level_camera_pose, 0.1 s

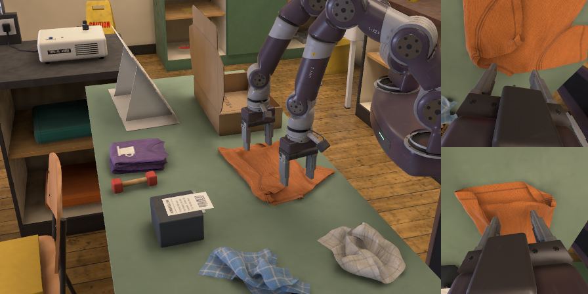R 109 771 1492, 1 100 0, 91 -1 42, 67. L 204 763 1269, 1 100 -1, 90 0 43, 72. Base. Camera 815, 0 47 89, 100 1 0
R527693623501600500591499542067 L551691567501600499590500543072 B500500500

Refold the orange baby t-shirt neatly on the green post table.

R531691625501600500591499542059 L558687572502600499590499543060
